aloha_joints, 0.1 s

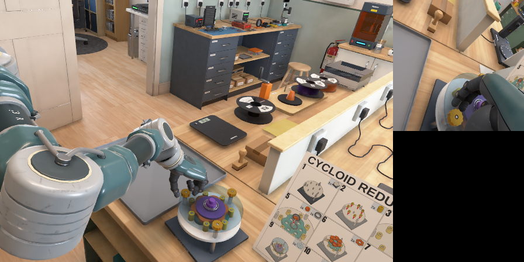R joints 92 99 -113 129 -140 55 -112, 397 -382 119, -1 0 -100, 94 -34 -1, 32, tips 15 23 124, 24 69 125, 7 70 125, -10 41 66, -21 39 60. Torso joints 771. Base. Camera -46 -775 659, 65 56 -51, 70 -70 12
[1.602, 1.720, -1.979, 2.254, -2.439, 0.968, -1.951, 0.33, 0.015, 0.023, 0.124, 0.024, 0.069, 0.125, 0.007, 0.070, 0.125, -0.010, 0.041, 0.066, -0.021, 0.039, 0.060, 0.771, 0.000, 0.000, 0.000]

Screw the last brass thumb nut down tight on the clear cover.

[1.599, 1.724, -1.977, 2.252, -2.434, 0.960, -1.957, 0.33, 0.015, 0.023, 0.124, 0.023, 0.069, 0.125, 0.007, 0.070, 0.125, -0.010, 0.041, 0.067, -0.021, 0.039, 0.060, 0.771, 0.000, 0.000, 0.000]
